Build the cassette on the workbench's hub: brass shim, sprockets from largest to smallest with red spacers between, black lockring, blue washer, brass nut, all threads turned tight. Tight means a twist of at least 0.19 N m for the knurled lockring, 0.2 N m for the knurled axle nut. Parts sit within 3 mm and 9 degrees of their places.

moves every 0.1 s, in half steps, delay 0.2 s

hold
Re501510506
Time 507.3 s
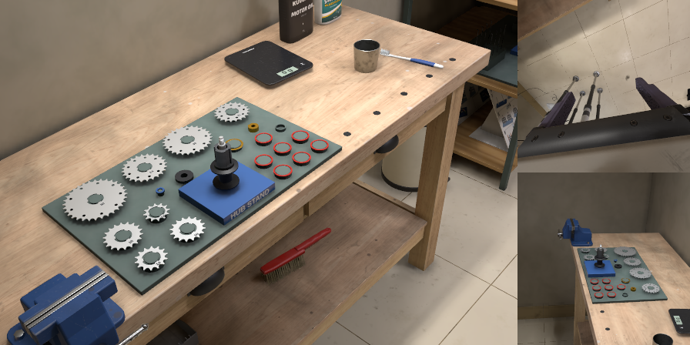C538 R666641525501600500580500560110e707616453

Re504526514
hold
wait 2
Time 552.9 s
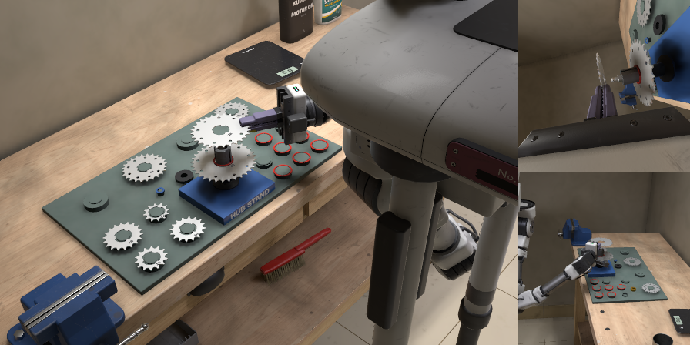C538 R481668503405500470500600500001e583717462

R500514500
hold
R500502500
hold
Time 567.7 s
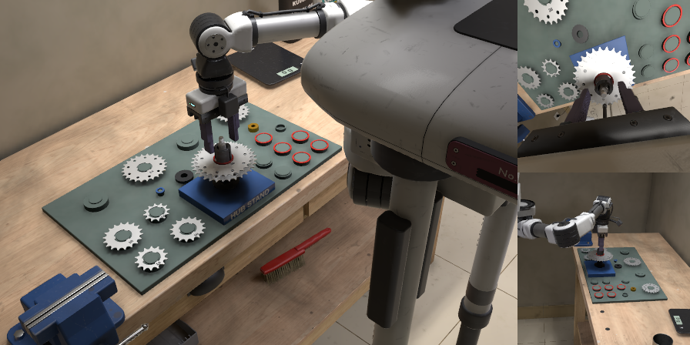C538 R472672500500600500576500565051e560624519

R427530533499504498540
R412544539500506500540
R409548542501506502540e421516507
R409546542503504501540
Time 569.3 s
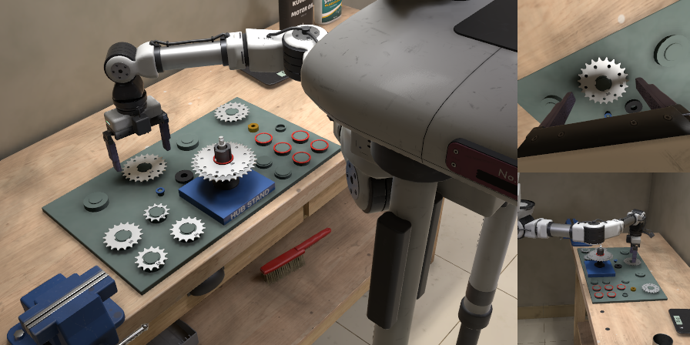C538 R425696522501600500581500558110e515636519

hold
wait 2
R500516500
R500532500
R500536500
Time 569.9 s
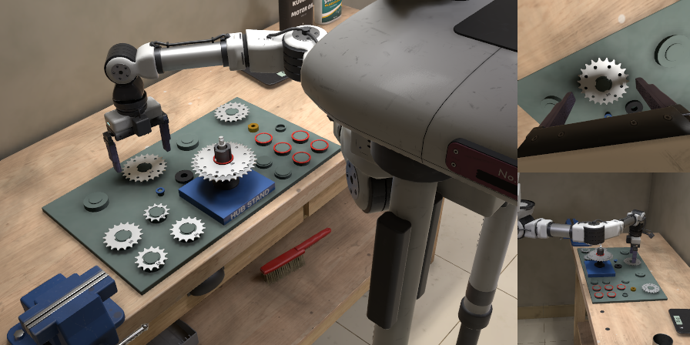C538 R425697522500600500581500558110e515637519

R500526500
R500514500
R500508500
hold
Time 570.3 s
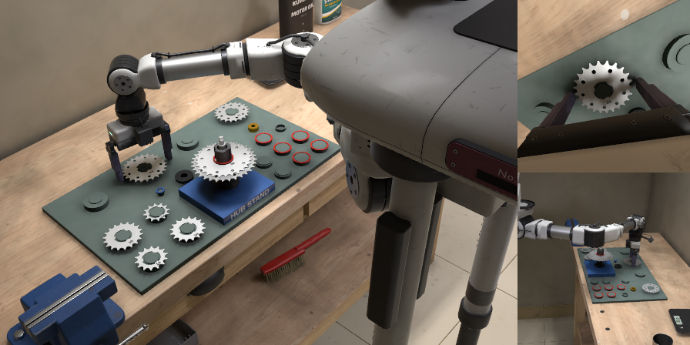C538 R425703522501600500581500558110e515640519

hold
R500500500500500500470
hold
hold
hold
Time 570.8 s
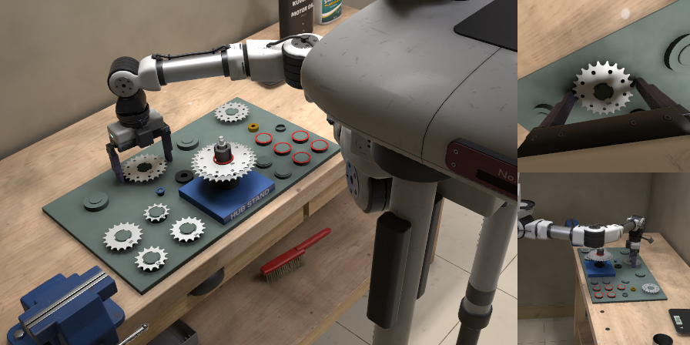C538 R425704522500600500581500558110e515641519

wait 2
R500496500
R500478500
R506458498e509474501
R526440489e530460505
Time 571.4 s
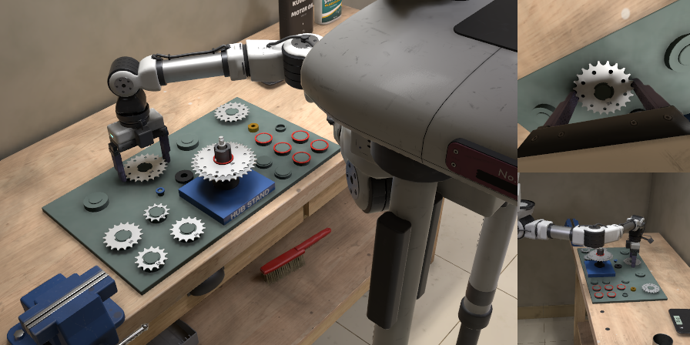C538 R425704522500600500581500558099e515641519

R548430480
R562428472
R571428468
R575428467e569462504
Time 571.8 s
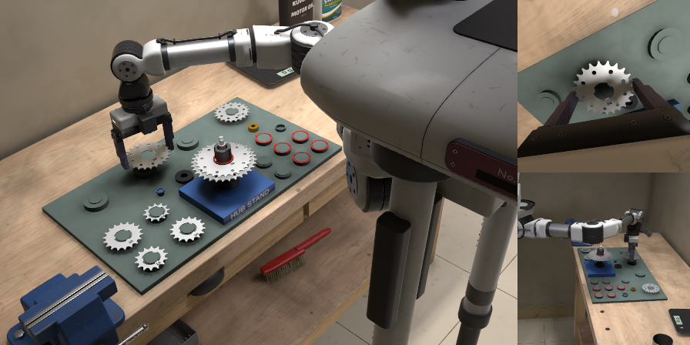C538 R430693520500600500581500558099e520634520

R575428467e569458499
R576430464e568460496
R578434463500498500500e570464492
R584446463e576472490
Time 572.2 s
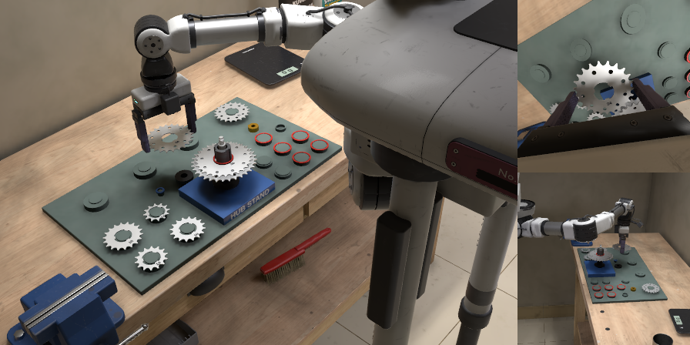C538 R446678513500600500582500558099e535626521

R588460461e578482489
R581484464e572494490
R564506471
R538528482
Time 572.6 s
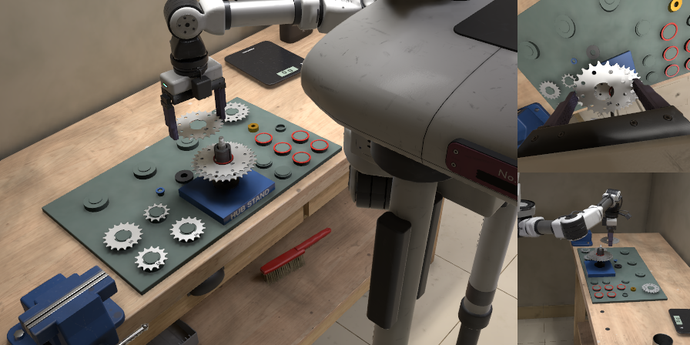C538 R463666505499600501581500559099e551620519

R516540491
R504536498
R500524500
R500514500
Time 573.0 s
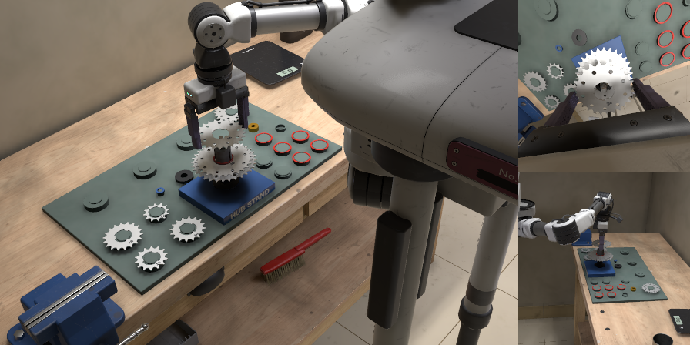C538 R472671500500600500581500559099e560623518

hold
R500502500
hold
hold
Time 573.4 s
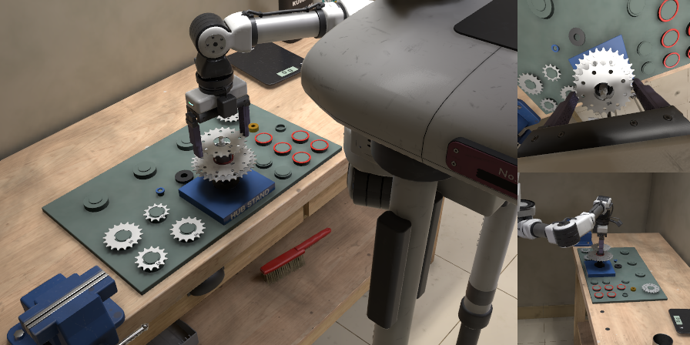C538 R472674500500600500581500559099e560625519

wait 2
R500502500497500497500
R500506500491502493500
R499510498488502492500
R499510498490500491500
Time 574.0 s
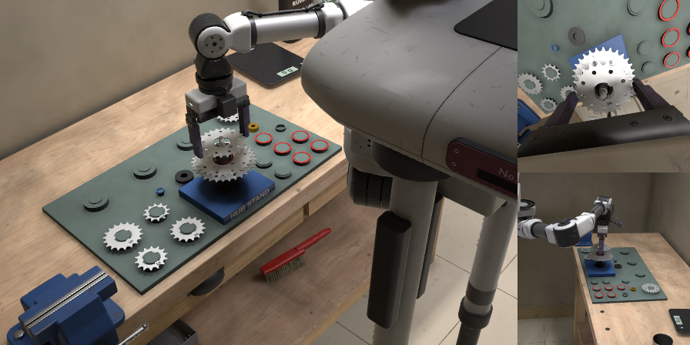C538 R472675500501600498581500559099e559625519

R502508499492500492500
R502504499
R501502497
R501502497
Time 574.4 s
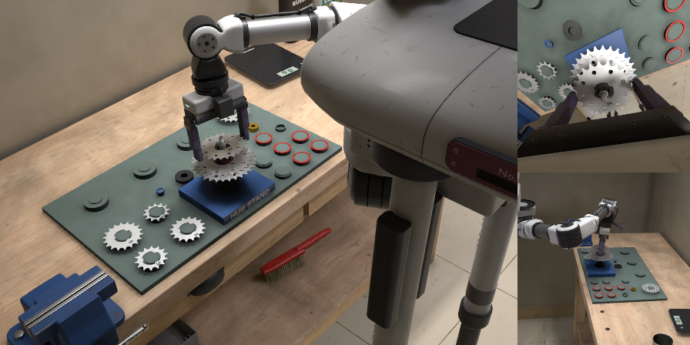C538 R472677500507599491582499558099e557627520

R502504499501500502500
R500504500503500503500e506494498
R500504500504500505500
R500504500509500507500
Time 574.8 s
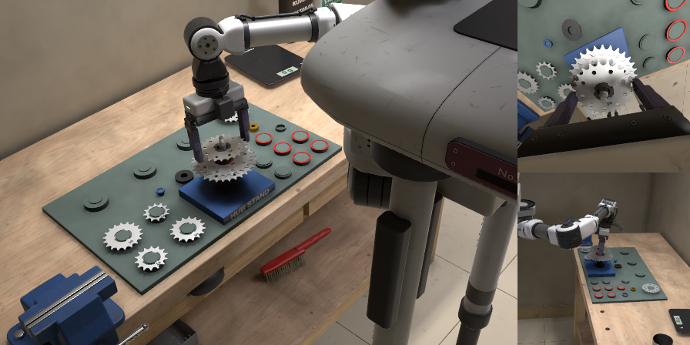C538 R472678500506599492582500558099e557627520

R500506500510500509500
R498506501509500505500
R499508503505500502500
R501508502
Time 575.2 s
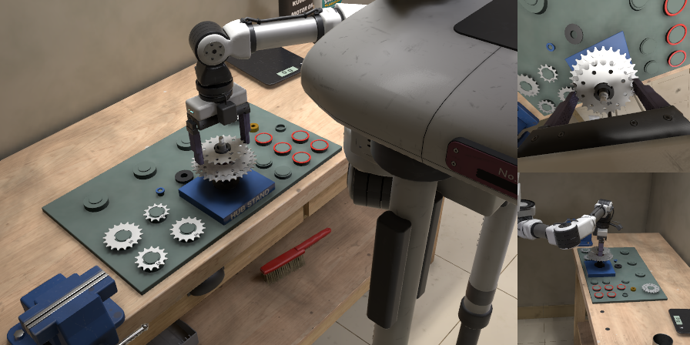C538 R472679500501600498582500558099e559626519

R500508500501500502500
R500508500
R500508500
R500508500
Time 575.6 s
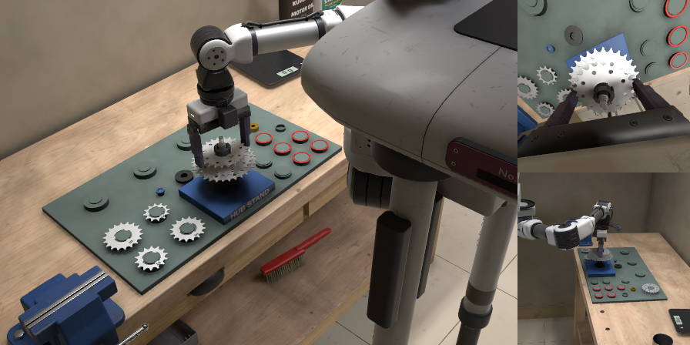C538 R472681500500600500582500558099e560627519

R500508500
R500506500
hold
hold
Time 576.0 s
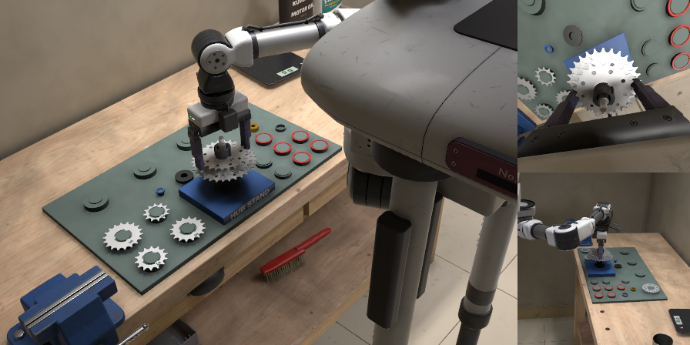C538 R472682500500600500582500558099e560628519

hold
R500500500500500500510
hold
hold
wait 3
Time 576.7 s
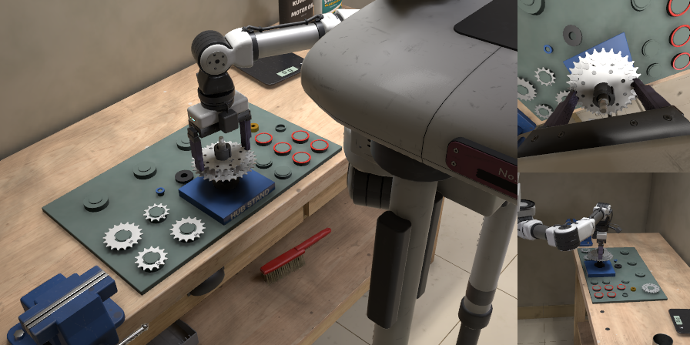C538 R472683500500600500582500558107e560628520

R500488500
R500468500
R500444500e500468494
R501426502e501460491
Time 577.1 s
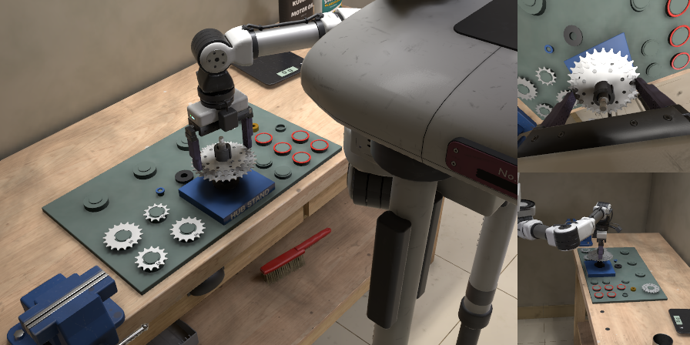C538 R472681500500600500582500558109e560628519

R512428512e511466489
R526448530500498500500
R543476551500496500460
R557498569500496500460
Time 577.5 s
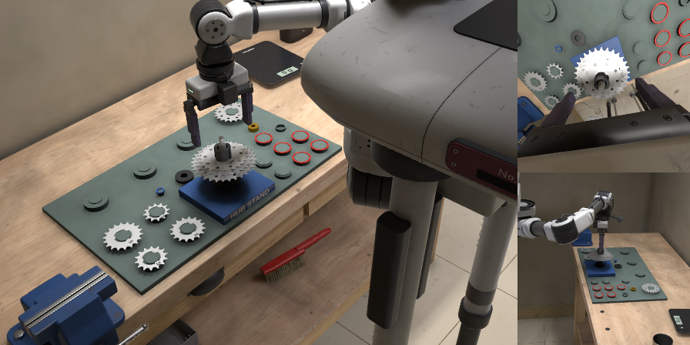C538 R474667502500600500581500558109e561621518

R562520576500496500460e567528483
R561542574500494500500e564534482
R557558569502494499500
R554568567502496499460
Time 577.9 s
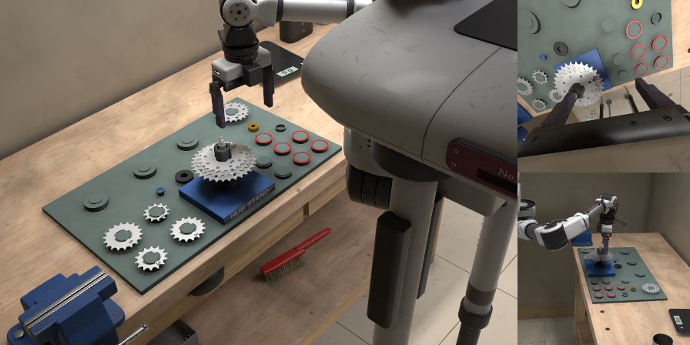C538 R486668516500600500579501561103e573625515

R551572561502496499471
R551574559500494500500e541544483
R540572550e529534486
R527568534502498499500
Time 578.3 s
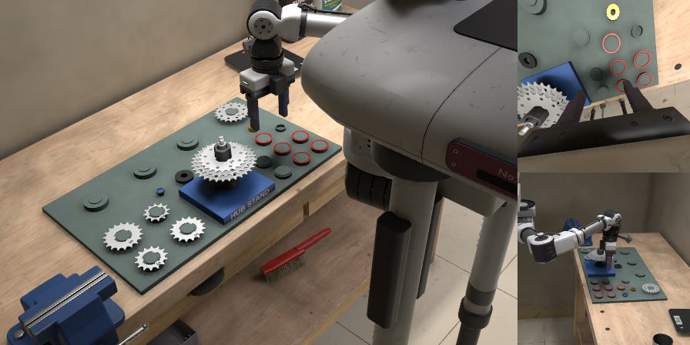C538 R497682530500600500577500564069e583635511

R514554518
R505534507
R503520501
R500510500
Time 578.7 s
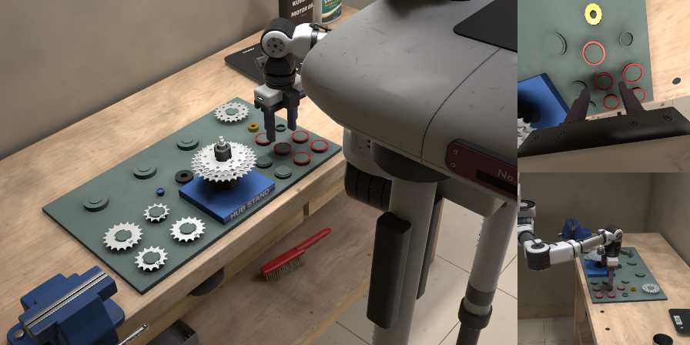C538 R503695536500600500576500565053e588642509

R500504500
R500502500
hold
hold
